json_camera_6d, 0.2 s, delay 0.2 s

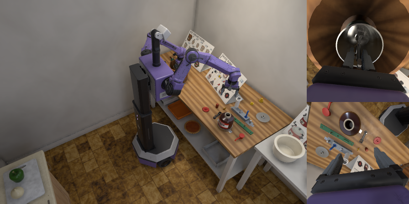R 590 -62 1733, 4 68 73, -97 -16 21, 94. L 270 -333 2228, 4 69 73, 87 -38 31, 25. Base. Camera 2335, -4 -69 -73
{"right": {"position": [0.590, -0.062, 1.733], "rotation": [-0.258, 0.711, -0.654, -0.965, -0.159, 0.209], "gripper": 0.094}, "left": {"position": [0.270, -0.333, 2.228], "rotation": [-0.484, -0.623, 0.615, 0.874, -0.377, 0.307], "gripper": 0.025}, "base": [0.000, 0.000, 0.000]}

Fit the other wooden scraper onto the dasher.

{"right": {"position": [0.590, -0.062, 1.733], "rotation": [-0.258, 0.711, -0.654, -0.965, -0.158, 0.209], "gripper": 0.094}, "left": {"position": [0.269, -0.404, 2.169], "rotation": [-0.484, -0.622, 0.615, 0.874, -0.378, 0.306], "gripper": 0.042}, "base": [0.000, 0.000, 0.000]}
